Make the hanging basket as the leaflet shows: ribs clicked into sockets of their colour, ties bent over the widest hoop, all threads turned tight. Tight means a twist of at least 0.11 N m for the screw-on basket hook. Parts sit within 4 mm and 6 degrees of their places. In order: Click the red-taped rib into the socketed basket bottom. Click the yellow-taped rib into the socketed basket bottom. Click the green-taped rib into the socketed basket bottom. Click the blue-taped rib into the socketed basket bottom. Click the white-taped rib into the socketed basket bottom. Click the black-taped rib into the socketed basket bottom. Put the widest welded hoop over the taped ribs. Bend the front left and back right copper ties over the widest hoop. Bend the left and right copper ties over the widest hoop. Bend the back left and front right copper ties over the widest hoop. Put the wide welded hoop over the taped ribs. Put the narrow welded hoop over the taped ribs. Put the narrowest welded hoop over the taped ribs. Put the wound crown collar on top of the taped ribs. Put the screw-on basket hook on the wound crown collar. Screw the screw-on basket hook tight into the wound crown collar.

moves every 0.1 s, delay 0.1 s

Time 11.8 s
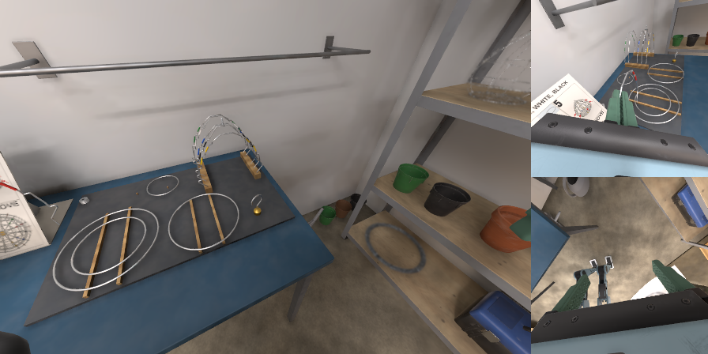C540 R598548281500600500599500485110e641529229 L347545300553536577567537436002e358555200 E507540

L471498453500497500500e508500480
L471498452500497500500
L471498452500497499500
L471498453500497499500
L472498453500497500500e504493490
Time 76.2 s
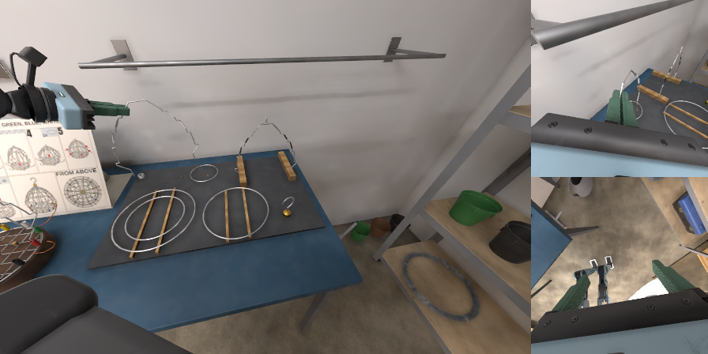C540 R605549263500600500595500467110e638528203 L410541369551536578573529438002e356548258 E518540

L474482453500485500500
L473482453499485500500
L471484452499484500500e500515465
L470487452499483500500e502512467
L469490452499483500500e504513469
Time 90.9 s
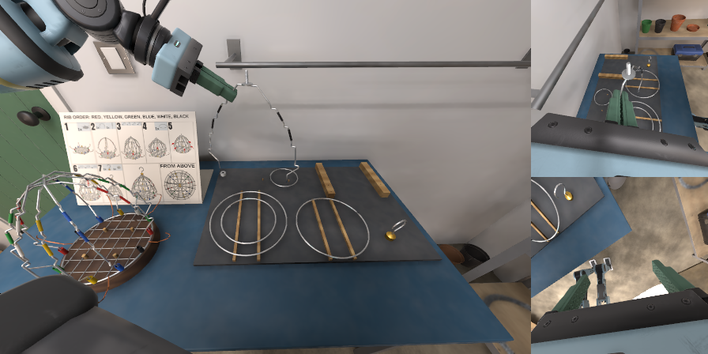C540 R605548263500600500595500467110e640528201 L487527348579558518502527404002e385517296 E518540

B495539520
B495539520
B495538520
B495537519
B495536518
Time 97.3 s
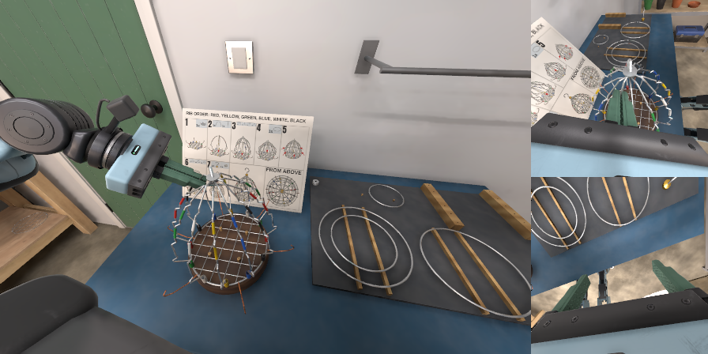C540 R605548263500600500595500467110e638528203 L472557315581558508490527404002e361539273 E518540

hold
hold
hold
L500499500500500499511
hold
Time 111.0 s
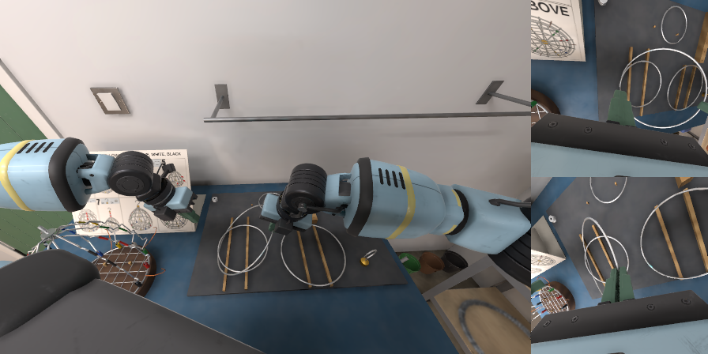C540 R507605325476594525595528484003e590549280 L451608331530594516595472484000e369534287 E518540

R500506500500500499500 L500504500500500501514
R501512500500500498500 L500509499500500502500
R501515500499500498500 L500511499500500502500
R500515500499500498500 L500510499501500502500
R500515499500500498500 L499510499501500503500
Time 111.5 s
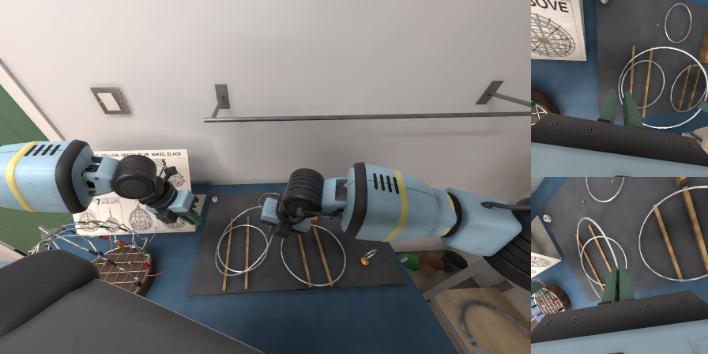C540 R507609325478594524595526484003e589551280 L451611331528595516595474484014e370533289 E518540

R501514499500500498500 L500509499
R501508500500500498500 L500506499500500501500
hold
R500500500
hold
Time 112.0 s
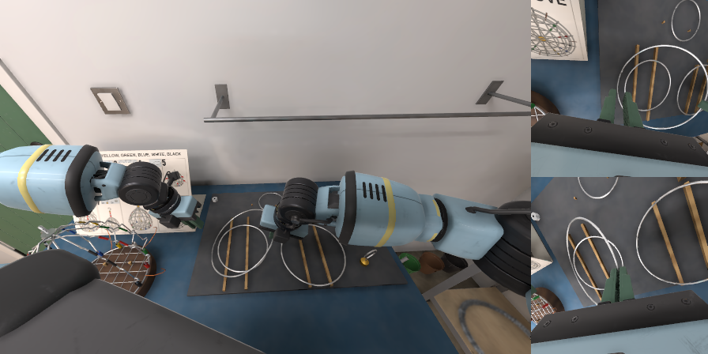C540 R508615325481595524596523484003e588553280 L451614331526595517596477483014e372532291 E518540

hold
R500511500500500499500 L500505500500500502500
R501522500499500497500 L500511499500500503500
R501527500499500496500 L500515499500500503500
R501526500500500495500 L499515499501500503500
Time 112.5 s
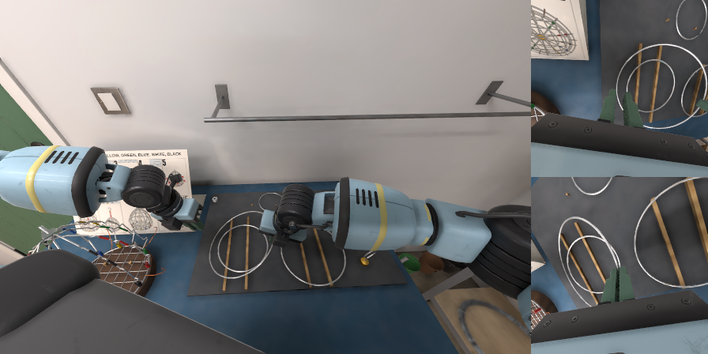C540 R508621325484596523596520483003e587555281 L451617330523596517597480484014e373532293 E518540

R501527499500500495500 L499515499501500504500
R501526500499500496500 L500515498501500504500
R501523500499500497500 L500515498501500503500
R502520500500500497500 L500514498501500503500
R501516499500500497500 L499513499500500503500
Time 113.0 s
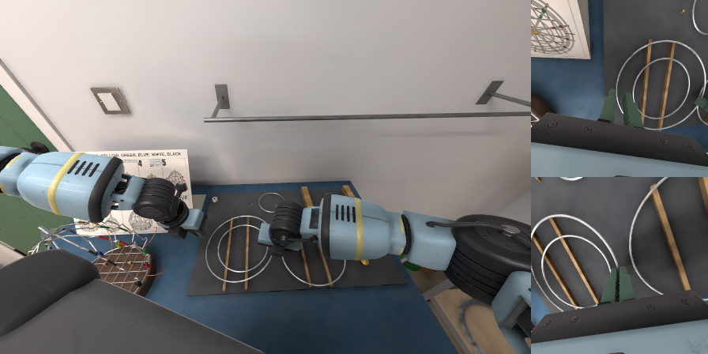C540 R509634325491597522598513483003e582561281 L450625329517597518598486483014e378531298 E518540

R500514499 L500511499500500503500
R501508500500500498500
L500502500
R500500500
hold
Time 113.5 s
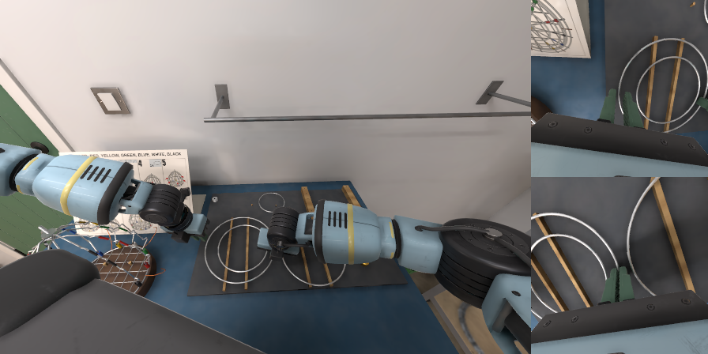C540 R509639325494597522598510483003e579564282 L450629329514597519598489483014e381531302 E518540

hold
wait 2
R500501500500501500510 L502508506500502500500
R500501500500502500500 L504517511500503500500
R500501501500502500500 L505521511500503500500
R500501501500502500500 L504519509500503500500
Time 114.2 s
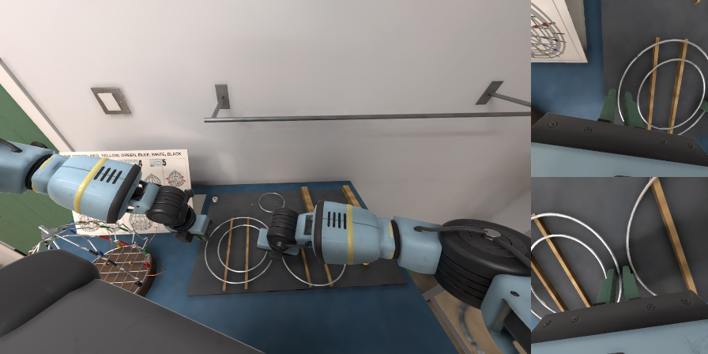C540 R509639325494597522598510481013e579564282 L451634332514597518598490481014e384532305 E518540

R500501500500502500500 L503518507
R500501499500502500500 L502516504
R500500500 L502509502
L501503501
hold
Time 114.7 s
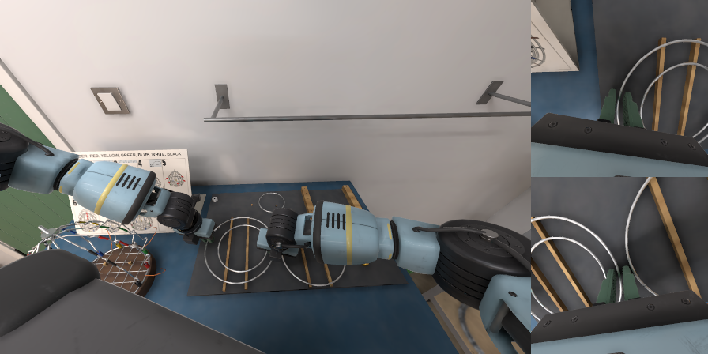C540 R509640325495597522597510479013e579564282 L453641334514597518597490478014e390535309 E518540

hold
hold
R500500500500500500487 L500500500500500500486
hold
hold
L500500499
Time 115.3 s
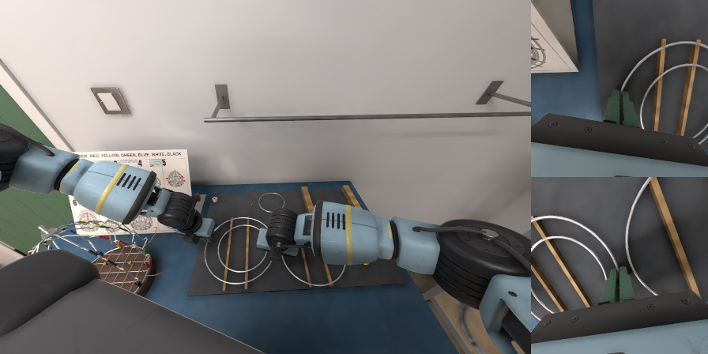C540 R509640324495597522597510479004e579564282 L453641335514597518597490479004e390535310 E518540

R501494501501501501500 L500494498
R501483501 L500482498500501499500e489493491
R501469502501502503500 L500469498499501496500e483490484
R501457502501502506500 L500458498498501494500e475487477
R501449503502502508500 L500451498498501492500
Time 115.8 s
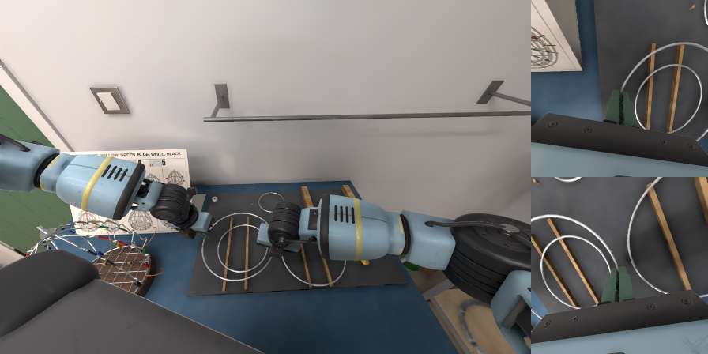C540 R509628324490597523597515481003e583558281 L453629335519597518597485479004e383531303 E518540

R501447502502503509500 L501449498498501491500
R501445503502503509500 L501447498498501491500
R501444503502503509500 L500446498497501491500
R501444503502503509500 L500446498497501491500
R501444503502503509500 L500446498497501491500
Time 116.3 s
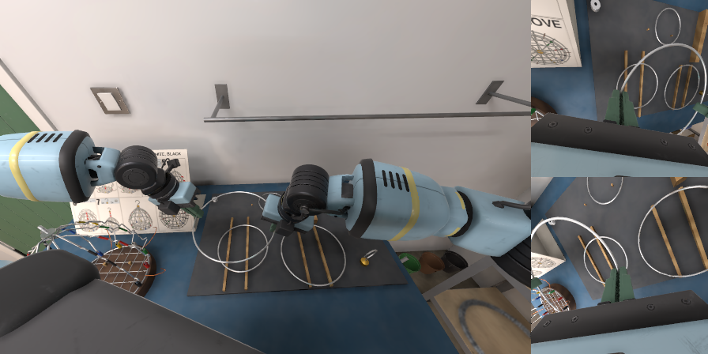C540 R508602324476593526594530481004e591549279 L453603335533593515593470480004e371530290 E518540

R502445504502503509500e513477493 L500447498498501492500
R502445504502503509500 L501447499498502492500
R500445502502503509500 L499447498498502492500
R497447499502504509500 L496449496498502491500
R492457494502505507500 L491459493498503493500
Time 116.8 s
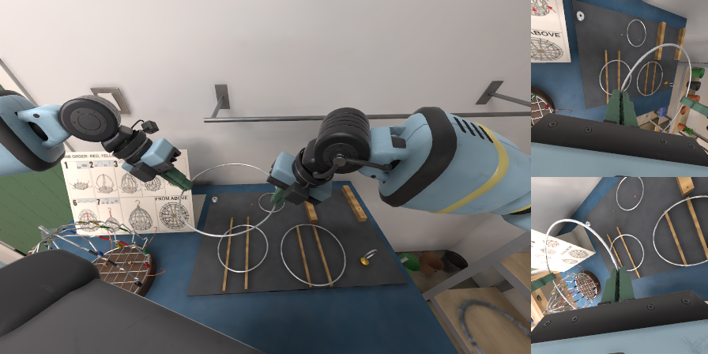C540 R507574324461587529588545483004e598539276 L453575334547587512587455482004e366533282 E518540

R486474487501506504500 L485477489499505496500
R487489488500506502500 L486491490499505499500
R494496495 L492498495
hold
hold
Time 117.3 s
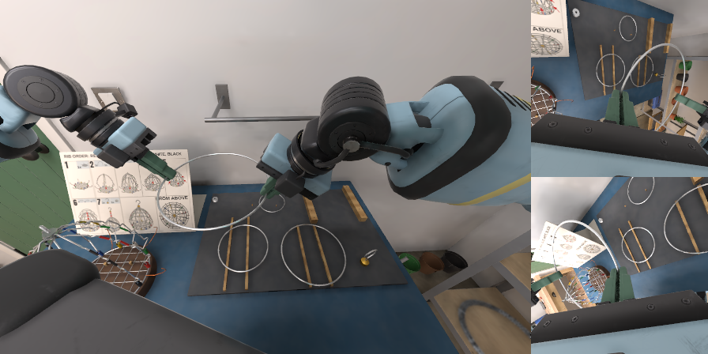C540 R502564319457585532584550481004e597534276 L448565331553585508584450479004e363538277 E518540

hold
B500501502
B498506508
B496513517
B495519525
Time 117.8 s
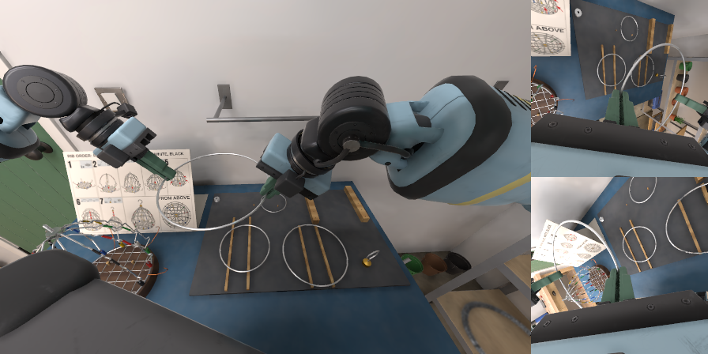C540 R502564318457584532584550481004e597534275 L448565331552585508584450479004e363538278 E518540

B493524533
B491529539
B490532544
B489534546
R501500502 B489535547
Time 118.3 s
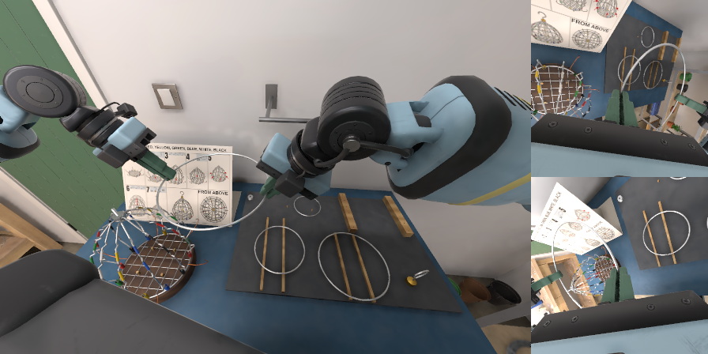C540 R502564318457585532584550481004e600534274 L448565331553585508584450479004e366538279 E518540

B489534546
B490532544
B491529540
B493524534
B495519526
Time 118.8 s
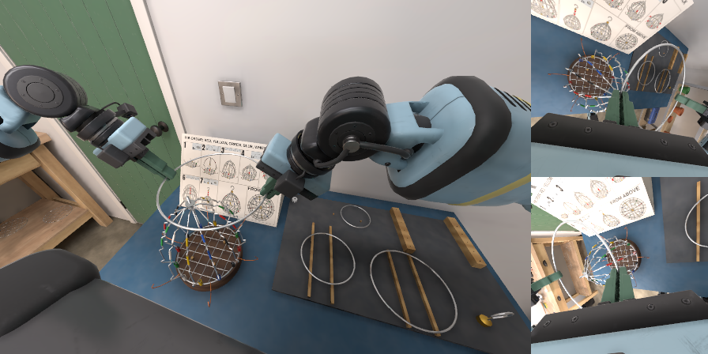C540 R502564318457585532584550480004e599534274 L448566331553585508584450479004e365538279 E518540

B496513518
B498507509
hold
hold
hold
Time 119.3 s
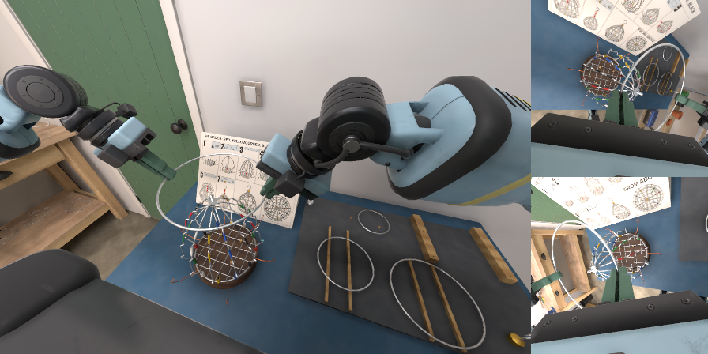C540 R502564318457585532584550481004e597534276 L448565331553585508584450479004e363538277 E518540

hold
hold
R489504493500504500500 L492505501500505500500
R482512487500508500500 L486512503500508500500
R484527490500508500500 L487528504501507500500
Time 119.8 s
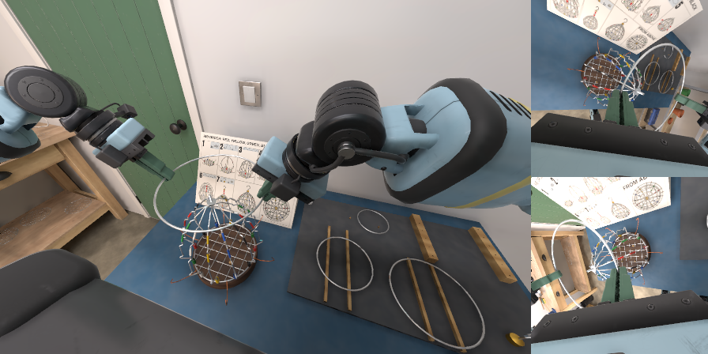C540 R499565316458584533584550478003e595534276 L446567331553585505583450476004e362539277 E518540

R492541496499505500500 L493543503501504501500
R498550499 L498551502
R501550500 L500551501
R501549499 L500550500
R500546499 L500548500
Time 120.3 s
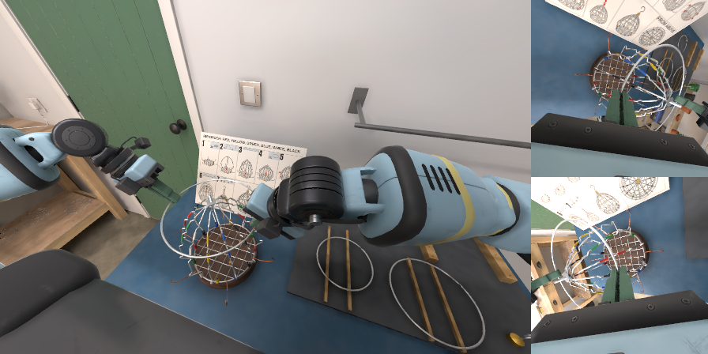C540 R496588315460584535583550474003e593543279 L443589332553585503582450472003e361547274 E518540

R500538499 L499541501
R500528500 L499531501
R500515500 L499517501
hold
hold
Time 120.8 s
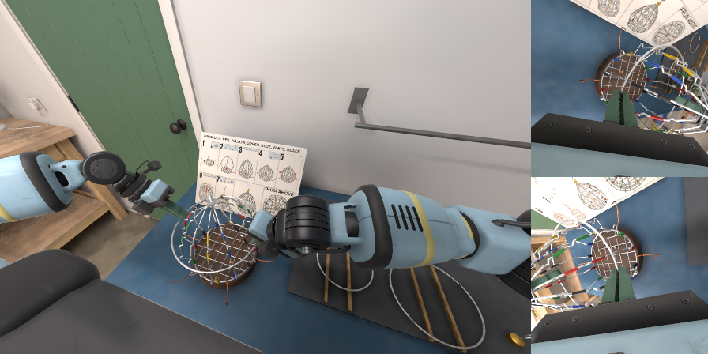C540 R496603314460585536583550474003e593554278 L443604332553585503582450472003e361548275 E518540

R501500500
hold
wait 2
R502508502e500500500 L500509502500500500500
R503516504498501500500 L501517504499500500500
R502521504 L501522504
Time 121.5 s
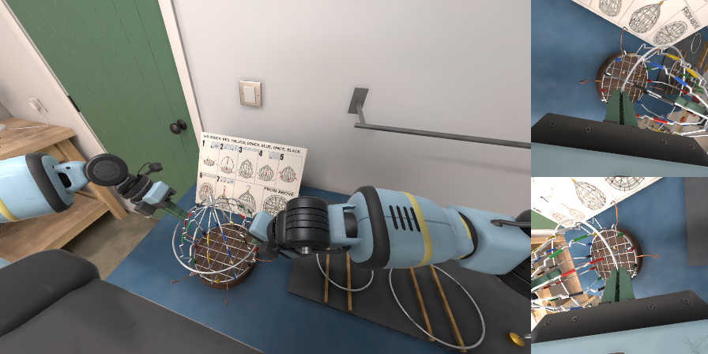C540 R496606315460585535583550474003e593554278 L444607332553585502582449473003e362547276 E518540

R501523502 L500523502
R501522500 L500523501
R501519499 L500521500
R500514500 L500516500
R500510500 L499511500
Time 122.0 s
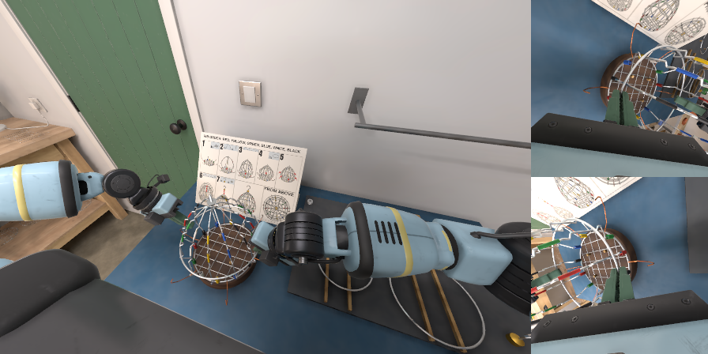C540 R496617316460585534582550473003e592560278 L444618333553585502582449473003e364541281 E518540

R500505500 L499506500
hold
hold
R501501500499500500510 L499502500500501500510
hold
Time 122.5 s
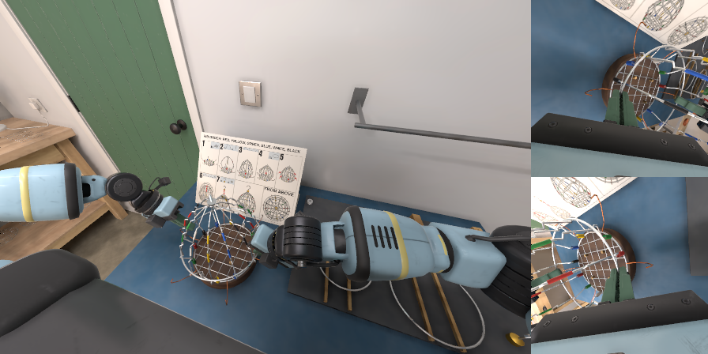C540 R496618316460585535582550473003e592562277 L444620333553585502582449473003e365541282 E518540

L500501500
hold
R500497499 L499498500
R505488495 L493490500
R511476493499501500500 L487479498
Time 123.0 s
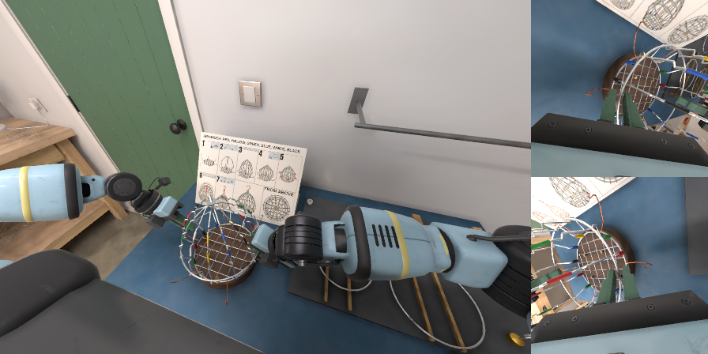C540 R497618315460585534582549473013e592562277 L443620333553585502582449472013e365541282 E518540

R513466499497503502500 L486468492501502499500e486539467
R513461507493505505500 L489464484503505498500e489543464
R512462519490507507500 L494464475505509498500e494541467
R509468527488508508500 L500467469506512497500
R506480530487508509500 L502477466506513497500
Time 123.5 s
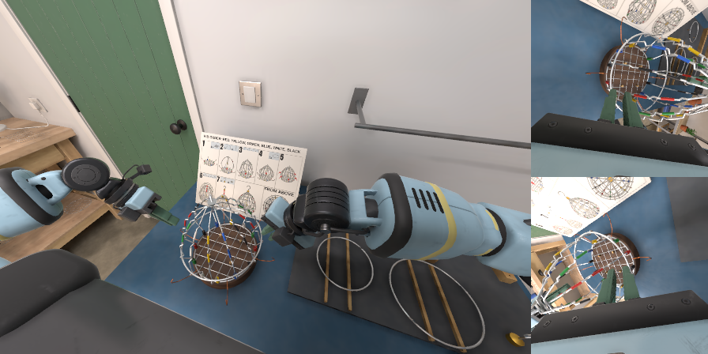C540 R503599319456585528576552460013e599553275 L438602325556583502577449462013e359559266 E518540

R504490532488509509500 L502487465507514496500
R502507533488509509500 L500502466507515496500
R500519535488509509500 L498515468507515496500
R500528536488509509500 L497527469507515496500
R500531536488509508500 L496533470507514496500
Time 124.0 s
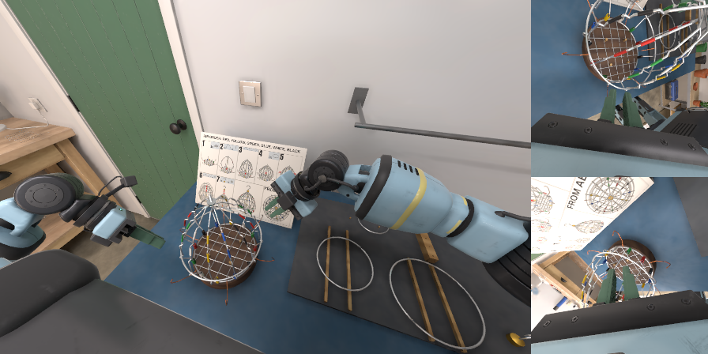C540 R505600336445582516558551437013e595557277 L438602308562579497560451437013e361576250 E518540

R499533535488509508500 L495534471507514497500
R499531534489509508500 L495532472507513497500e509511464
R499526528491508507500 L497526477505511497500e507507472
R500519520494506505500 L498519484504508498500
R500511511 L498511492
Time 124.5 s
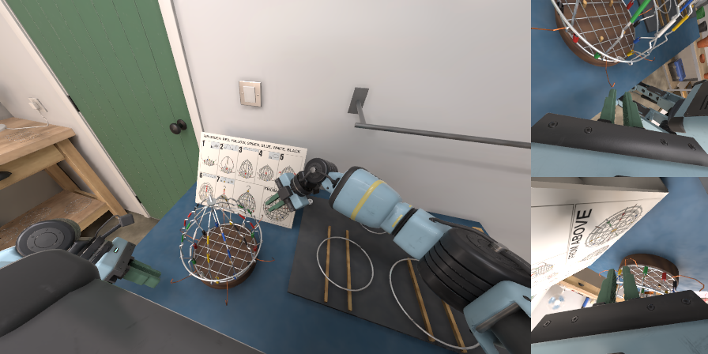C540 R504616353435576509541544420013e578569281 L436618294566575492540456420013e366585231 E518540

L499504497
hold
R501501500
hold
hold
hold
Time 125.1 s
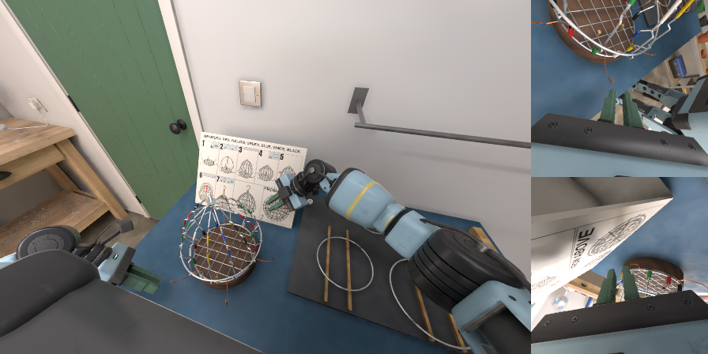C540 R505617355435575509539543419013e574570281 L436619292566575491539457419013e367586228 E518540

R497514498499500500487 L502513502500500500487
R494527495 L505527504
R492532493500499500500 L506530506
R492524494 L507522507
R492508493 L508506508
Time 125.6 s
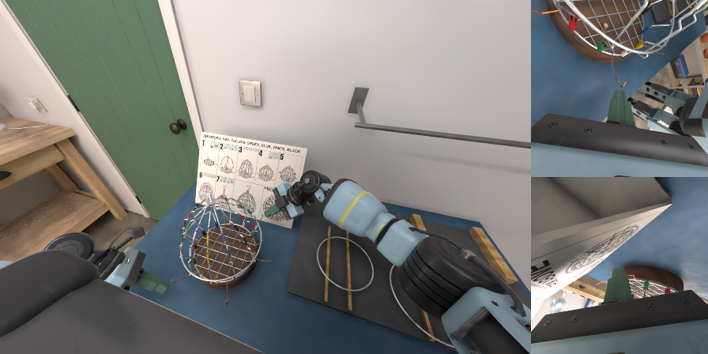C540 R502628353435575508540543419000e572574280 L438629294566575491539456419000e368588229 E518540

R491492492 L508491508
R492483492 L508483507
R491483491 L509483507
R490484492 L509485508
R490487492 L510487509
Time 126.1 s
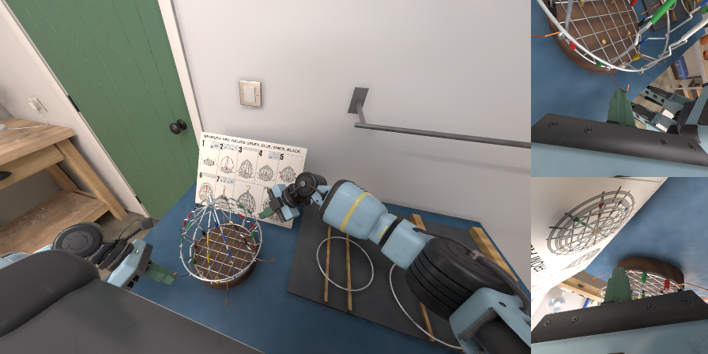C540 R498623349435575508540543419000e575574280 L442624298565575491539457419000e367588236 E518540

R491490492 L509490508
R492494493 L507494506
R495497495 L504498504
R499498499 L501498501
R508491508 L492491493
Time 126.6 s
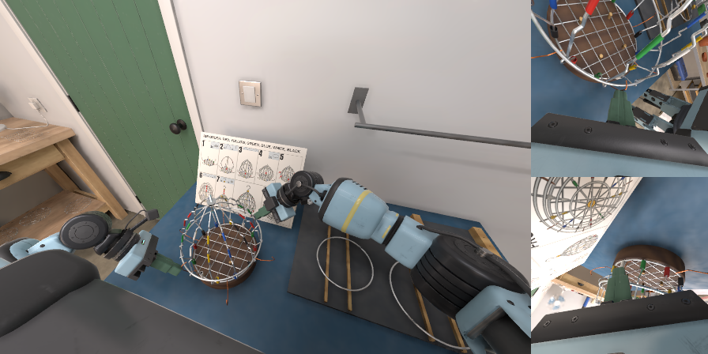C540 R494619346435575508540543419000e576572280 L446620301565575491539457419000e366587243 E518540

R517484513500499500500 L484484487
R521483502504495498500 L480484497497496502500
R520489487507492496500 L481489512492492505500
R517496475509489494500 L484496527490489506500
R513503467510487493500 L488502535489488507500
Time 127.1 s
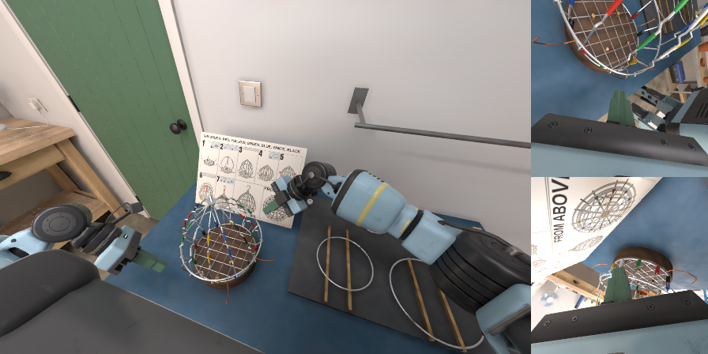C540 R503613345437577508548547426000e582569280 L437614302563577491547453425000e364584240 E518540

R511505463511487493500 L489504537489487507500
R511504462511487493500 L490504537489487507500
R511504462511487493500e527492488 L491504538489487507500
R510504464511487493500 L491504536489488507500
R508503471508489494500 L492503530491490506500
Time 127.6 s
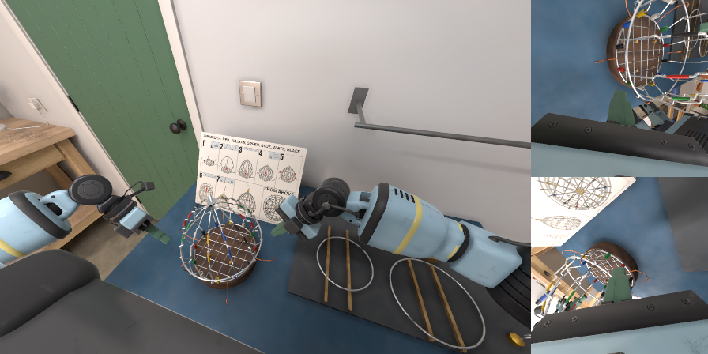C540 R509615325446583512570552450000e598566273 L432616322554583488569448450000e361572261 E518540

R506502478506492496500 L494502522494492505500e502474524
R505502482505493497500 L494502518495493504500e505493517
R505502482505494497500 L495502518495494503500e507510513
R505503481505494496500 L496503518495494503500e510520513
R505502482505494496500 L496502518495494504500
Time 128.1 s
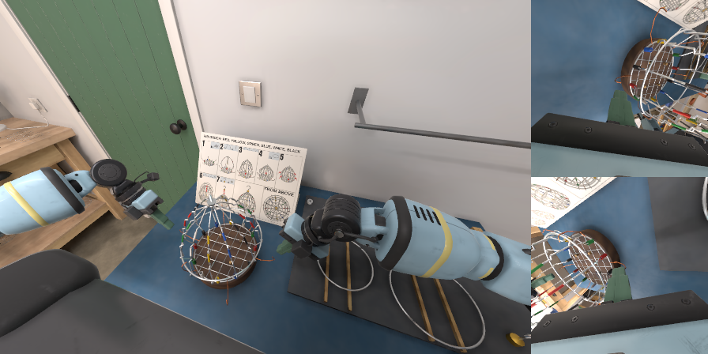C540 R512616314451586515580551467000e606564269 L428618334549586485579449467000e363563274 E518540

R503501489503496498500 L498501511497496503500
L500501504
R500500499500499500500 L500500500500500500500
R500500500
hold
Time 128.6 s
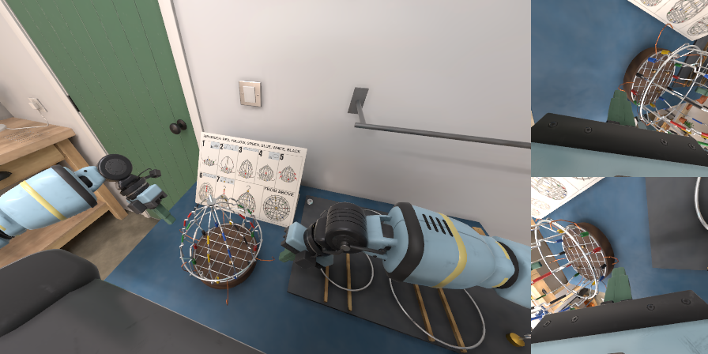C540 R513617310453587515583550474000e608564267 L427618338547587484582450472000e366569278 E518540

hold
hold
R499512501 L501513499
R497525502 L502526498500499500500
R496532503 L503533497
R495529504500499500500 L503529497500499500500
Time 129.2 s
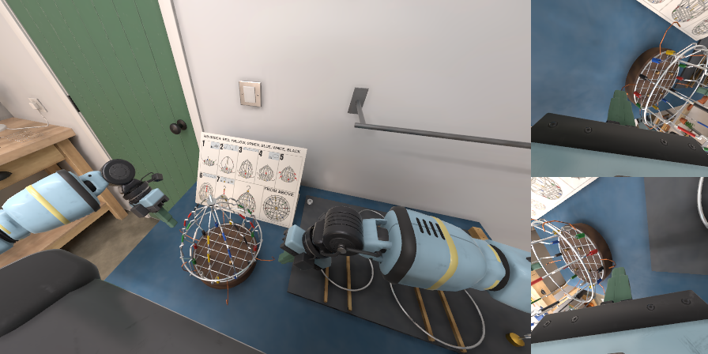C540 R513622310453587515583550473000e607567267 L428624337548586484582450473000e367571277 E518540

R493515503 L506516496500499500500
R490500503 L509500496
R490488504 L510489496
R490485503 L509486497
R489485504 L511485496
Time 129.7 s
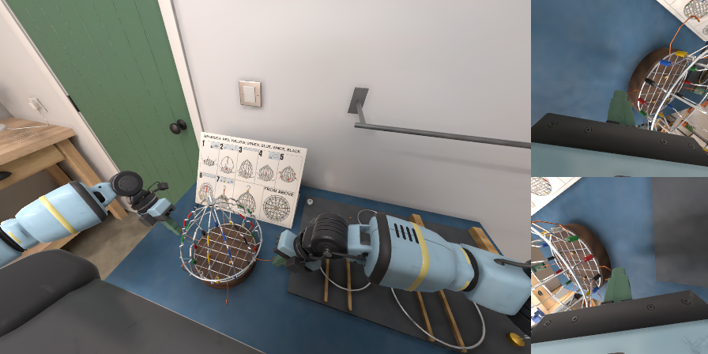C540 R508627312453587514583550474000e602569270 L431628335547587485583450474000e367573277 E518540

R488486504 L512486496
R488489504 L512488496
R488491503 L512491496
R489494503 L511494496
R490496503 L510497497
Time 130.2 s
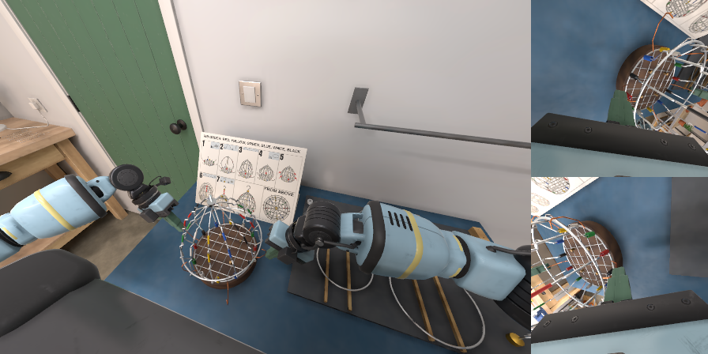C540 R503620314453587515583550474000e598567273 L437622333547587485583450474000e368573278 E518540

L506500498
R499500500 L501500499
R510493497 L490492503
R518484493501499500500 L481483508499499500500
R514482484505496500500 L487483516496495499500
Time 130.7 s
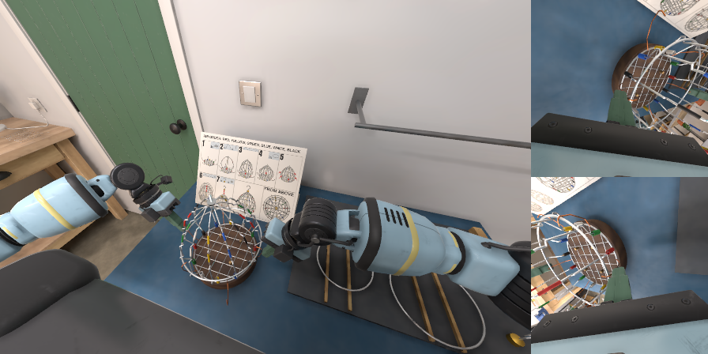C540 R503618314452587514583550474000e598566273 L437620333548586484582450474000e367572278 E518540

R502489476508492500500 L501490522491491497500
R488497473511489500500e503497499 L514497527488488496500
R478502473512488499500 L522502528487487496500
R473504471513487499500 L527505527486487497500
R473504471513487500500 L527504527486486497500
